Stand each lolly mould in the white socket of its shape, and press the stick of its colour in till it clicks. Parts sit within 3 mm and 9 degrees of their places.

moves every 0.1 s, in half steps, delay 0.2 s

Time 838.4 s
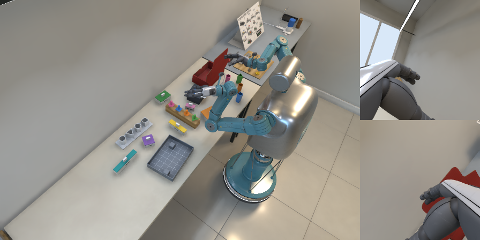C552 R590756580402518489492519598096t515488623i521606624m504606625e683746614 L522737490412531535546540580096t515512623i521394624m504394625e563804483

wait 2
R500504498499498498500
R499510496495498497500
R498516491491496494500
R497524489488494491500
R498530485483492487500
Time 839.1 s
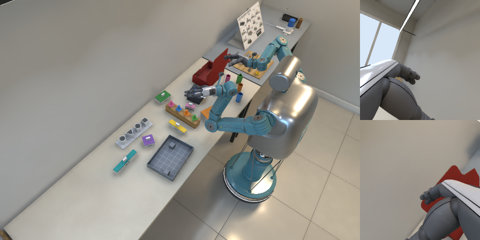C552 R590757579403519487491521597096t515488623i521606624m504606625e683746615 L522737490412531535546540580096t515512623i521394624m504394625e563804483

R501534480479490486500
R503538474475488485500
R504542468471488482500e505510505
R505544462466486479500e505506503
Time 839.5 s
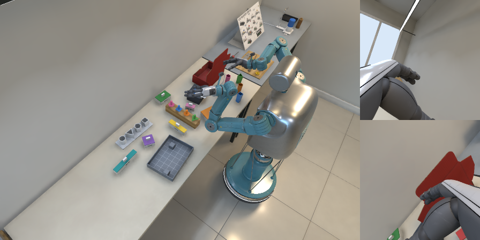C552 R590764575406526478488535593096t515488623i521606624m504606625e683748615 L522737490412531535546540580096t515512623i521394624m504394625e563804483

R509544455462484478500e505510503
R515542448456484479500e507514504
R519536441452484478500
R521528435448484478500
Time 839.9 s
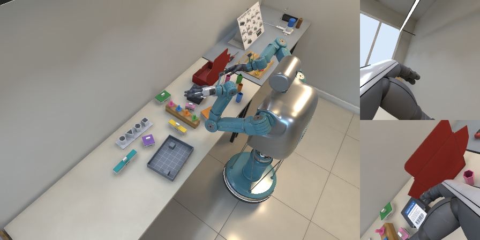C552 R591773566413531461486559579096t515488623i521606624m504606625e684750616 L522737490412531535546540580096t515512623i521394624m504394625e563804483

R524520432442484477500e505520503
R526508428436484477500e511518505
R529492427431486478500e511520505
R529478427429490478500e509524506
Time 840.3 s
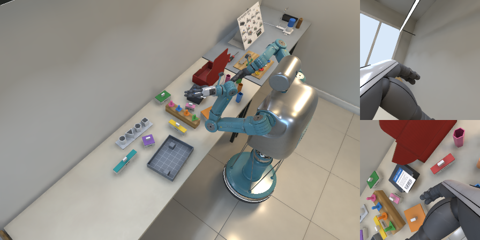C552 R597778549425522438492590542096t515488623i521606624m504606625e685755617 L522737490412531535546540580096t515512623i521394624m504394625e563804483

R527462433425492479500e509524504
R523446442421494480500e512524503
R518432453417498479500e512524503
R512420468413502476500e512526503
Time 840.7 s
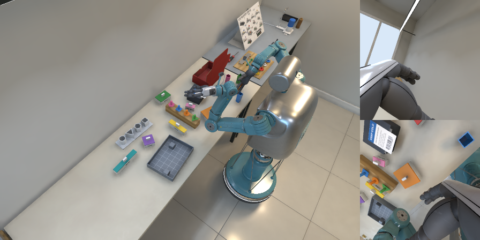C552 R603772536430500429504600496096t515488623i521606624m504606625e687758617 L522737490412531535546540580096t515512623i521394624m504394625e562804483

R503412486411506475500e514528503
R494408507411510475500e512528501
R485408527410514473500e514530502
R478414546410518471500e514530502
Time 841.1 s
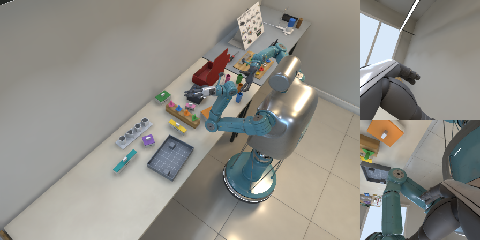C552 R604753531425471441519576438096t515488623i521606624m504606625e689763618 L522737490412531535546540580096t515512623i521394624m504394625e563804483

R469426564411522469500e513526499
R462444583412524465500e516528500
R459462595413526461500e516528500
R460484601416526458500
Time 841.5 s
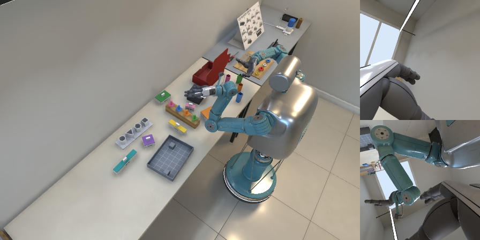C552 R598736543411462476518518403096t515488623i521606624m504606625e692768618 L522737490412531535546540580096t515512623i521394624m504394625e563804483

R461508606419526455500
R466530603422526451500e519526499
R472550594425524448500e517528498
R481568584429522445500e516524496
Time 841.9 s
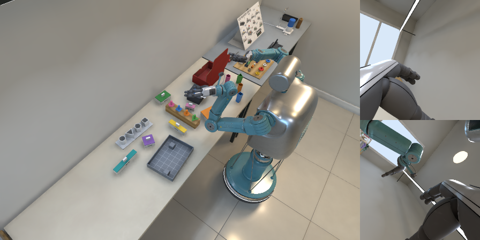C552 R589736569401495514491450414096t515488623i521606624m504606625e697774618 L522737490412531535546540580096t515512623i521394624m504394625e562804483

R491580570434518444500e517520496
R501590554436514443500e516518496
R511594538439512441500e515518498
R523594522443508440500e516516496
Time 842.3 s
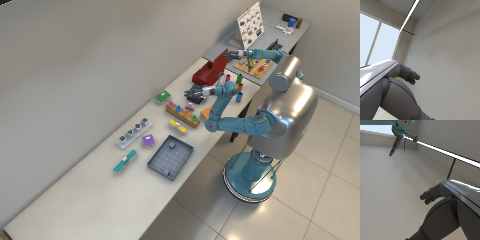C552 R586752583409538518459428444096t515488623i521606624m504606625e700777618 L522737490412531535546540580096t515512623i521394624m504394625e563804483

R533590506447504441500e517514496
R543582494450500444500e517512496
R550574484454496447500e516514496
R554564474455494449500e513508497
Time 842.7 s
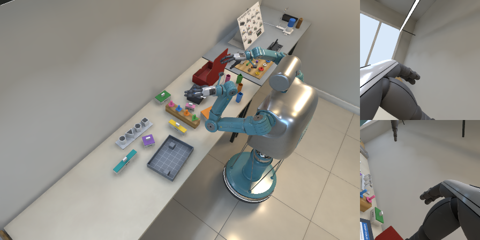C552 R594775586439579495423439479096t515488623i521606624m504606625e704782617 L522737490412531535546540580096t515512623i521394624m504394625e563804483

R558552467458490452500e513508497
R560540466462488455500e511508497
R561530464465486458500e509506496
R558522465468486463500e509506496
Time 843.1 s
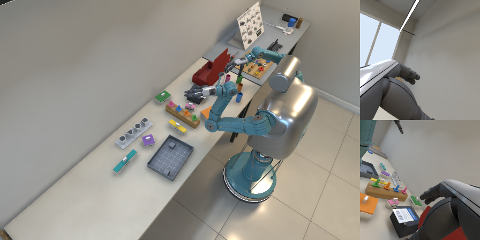C552 R606786580466589470409461488096t515488623i521606624m504606625e707783616 L522737490412531535546540580096t515512623i521394624m504394625e562804483

R558512467472484466500e509504498
R555506471472484470500e507506498
R550500473476486473500e507506498
R545498476479486478500
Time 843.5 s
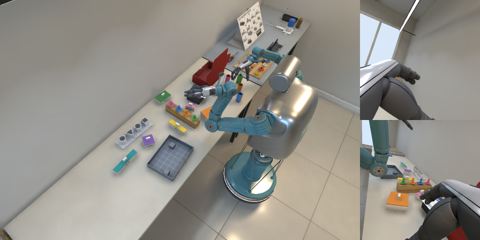C552 R620790572494585448403484484096t515488623i521606624m504606625e709785615 L522737490412531535546540580096t515512623i521394624m504394625e563804483

R540494479482486481500
R535496484486488484500
R528494488488490489500
R521494491490494491500
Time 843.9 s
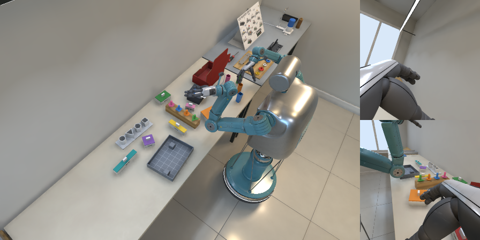C552 R631789566514575436403497475096t515488623i521606624m504606625e711785615 L522737490412531535546540580096t515512623i521394624m504394625e563804483

R514496495493496494500
R507498498497496497500
hold
hold
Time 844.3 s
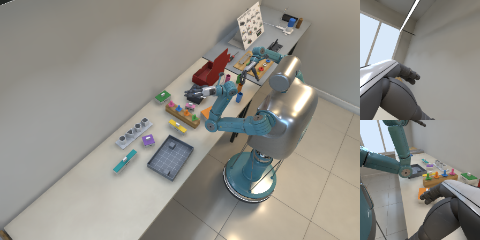C552 R634788565520571432404500471096t515488623i521606624m504606625e712786615 L522737490412531535546540580096t515512623i521394624m504394625e563804483

R500502506502500500500
R499506537510500502500t500506501i500494501m500494500
R498510572521500505500t500511501i500489501m500488500
R498512588531500508500t500511501i500488501m500488500
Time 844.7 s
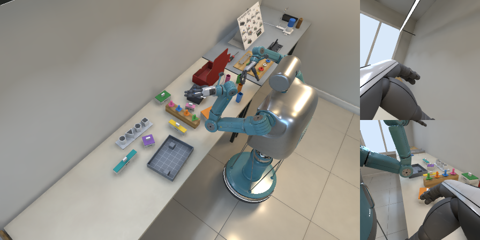C552 R634788566520572433404500471096t515488623i521605624m504606625e712786615 L522737490412531535546540580096t515512623i521394624m504394625e563804483

R498512588535500509500t500512500i500488500m500488500
R496512588538500512500t500512500i500489500m500488500
R497512586538500512500t500512500i500489500m500488500
R499514586538500512500t500505500i500498500m500498500
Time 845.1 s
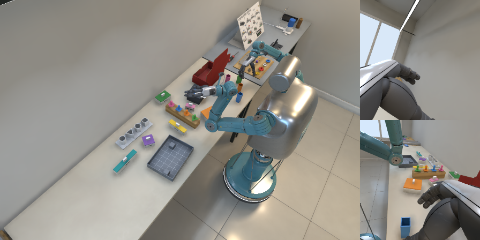C552 R633791585515586451404500471072t515503624i521589626m504591625e713783615 L522737490412531535546540580096t515512623i521394624m504394625e563804483

R499518586539500510500t501516499i500491499m500496499
R498524582539500510500t500503500i500497500m500497500
R499532578538500512500t500510499i500492499m500494499
R500546564534500511500t499495500i500502500m500498500
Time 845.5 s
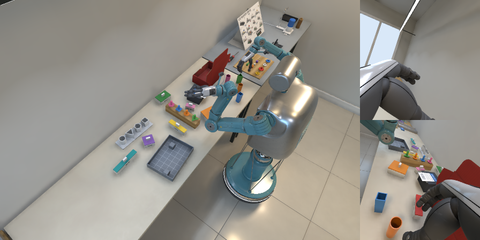C552 R633795604508597476404500471050t516517624i521580625m504583625e714781615 L522737490412531535546540580096t515512623i521394624m504394625e563804483

R500554548529500507500
R500538525517500504500
Rt500498500
hold
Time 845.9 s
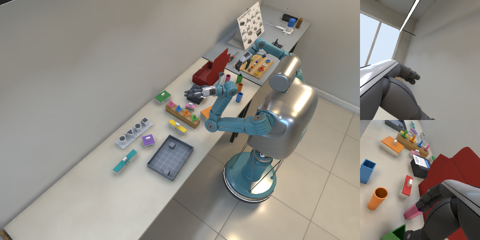C552 R632805618501600499404500471051t515514624i521580625m504580625e719781614 L522737491412531535546540580096t515512623i521394624m504394625e563804483

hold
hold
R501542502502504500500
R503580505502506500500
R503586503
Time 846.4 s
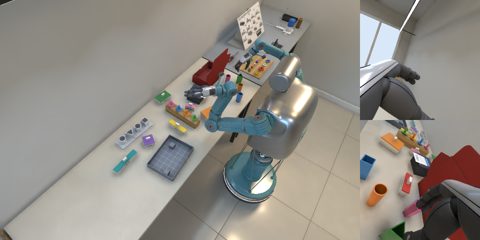C552 R632806618500600500404500471052t515513624i521580625m504580625e721782613 L522737490412531535546540580096t515512623i521394624m504394625e563804483

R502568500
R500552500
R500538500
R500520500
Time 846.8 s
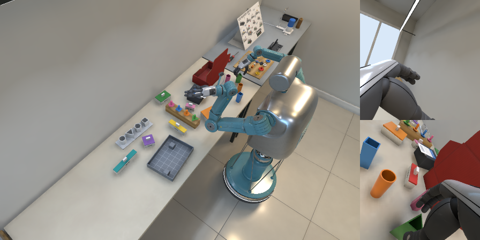C552 R633821618500600500404500473052t515513624i521580625m504580625e723785612 L522737491412531535546540580096t515512623i521394624m504394625e563804483

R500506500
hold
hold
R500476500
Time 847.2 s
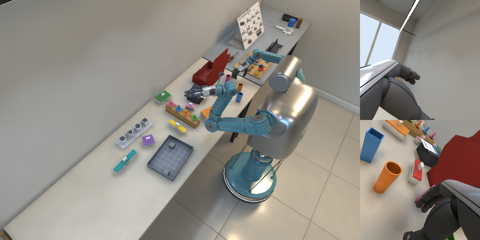C552 R633826618500600500404500473052t515513624i521580625m504580625e724786611 L522737490412531535546540580096t515512623i521394624m504394625e563804483

R500452502
R496432509500502500500
R491426520
R481436543498504500500
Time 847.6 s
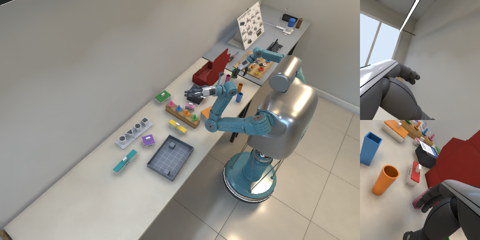C552 R633821618500600501404500473052t515513624i521580625m504580625e723785612 L522737490412531535546540580096t515512623i521394624m504394625e563804483

R472454563498506500500
R468472568500506500500
R472484561
R484494537
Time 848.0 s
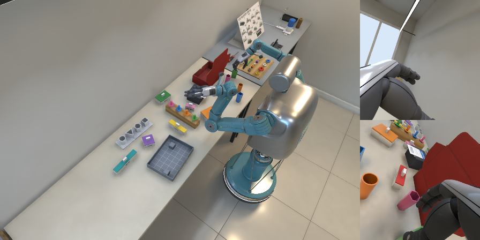C552 R629808627500600500403500476052t515513624i521580625m504580625e715784614 L522737490412531535546540580096t515512623i521394624m504394625e563804483

R495498513500502500500
hold
hold
hold
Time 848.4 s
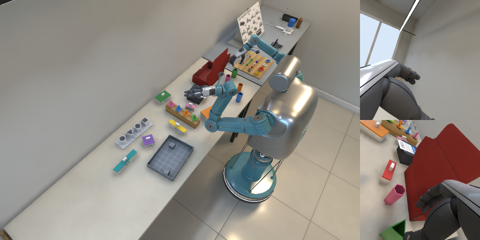C552 R625806635500600499402500478052t515513624i521580625m504580625e708784616 L522737491412531535546540580096t515512623i521394624m504394625e563804483

R500540500502502500500e516506496
R500574500502504500500
R502582500
R500566500500502500500
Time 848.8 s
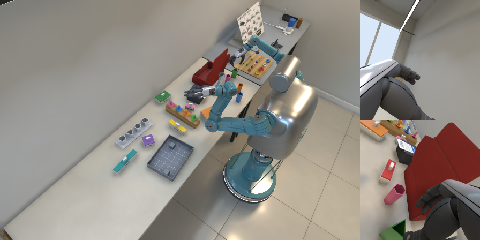C552 R625809635500600500402500479052t515513624i521580625m504580625e709784615 L522737490412531535546540580096t515512623i521394624m504394625e563804483

R500552500
R500538500
R500522500
hold
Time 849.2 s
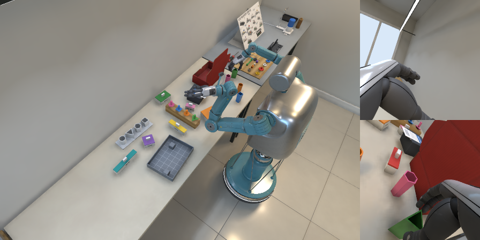C552 R625824635500600500402500481052t515513624i521580625m504580625e711789614 L522737490412531535546540580096t515512623i521394624m504394625e563804483

hold
hold
Rt500505500i500495500m500496500
hold
Rt500505500i500495500m500496500
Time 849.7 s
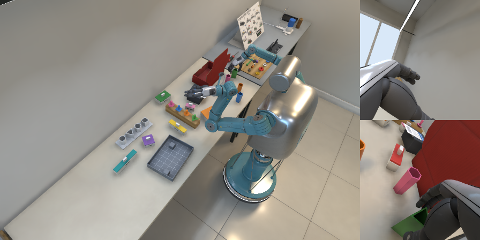C552 R625827635500600500402500481051t515514624i521580625m504580625e712790613 L522737490412531535546540580096t515512623i521394624m504394625e563804483

Rt500504500i500495500m500496500
Rt500504500i500496500m500496500
Ri500496500m500496500
Rt500504500i500496500m500496500
